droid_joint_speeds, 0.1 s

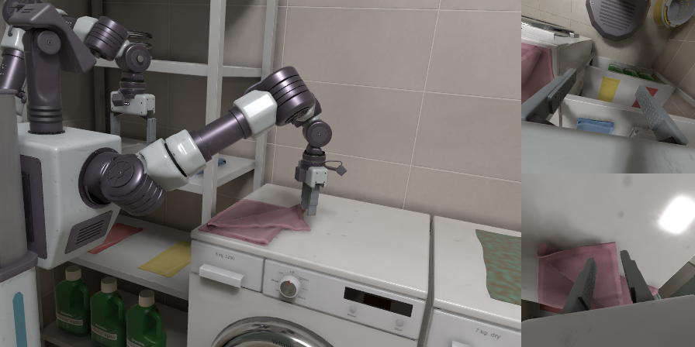R joints -39 137 25 82 -70 37 -13, 505 -459 54, 0 0 -100, -78 -62 0, 40. L joints 155 10 -100 114 -57 58 -154, 309 -10 209, 0 0 -100, 0 100 0, 104. Torso joints 544. Camera -540 -722 445, 90 36 -26, 39 -92 8

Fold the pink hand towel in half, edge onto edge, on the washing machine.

[-0.23, -0.13, 0.12, 0.14, 0.15, -0.25, 0.51, 0.61, 0.00, 0.00, 0.00, 0.00, 0.00, 0.00, 0.00, 0.00, 0.000]
